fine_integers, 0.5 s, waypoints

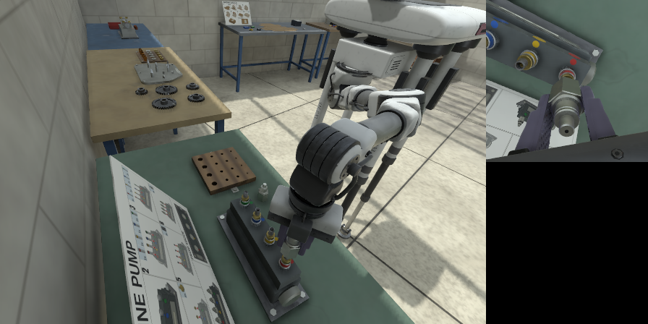R 819 316 195, 0 0 -100, -52 85 0, 32. Base. Camera 1063 439 596, -49 -60 -64, -81 58 8
81855,31577,19509,8476,-30248,-71,3180,0,0,0

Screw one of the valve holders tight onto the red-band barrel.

81883,31634,15231,8473,-30244,-73,2025,-1,0,0
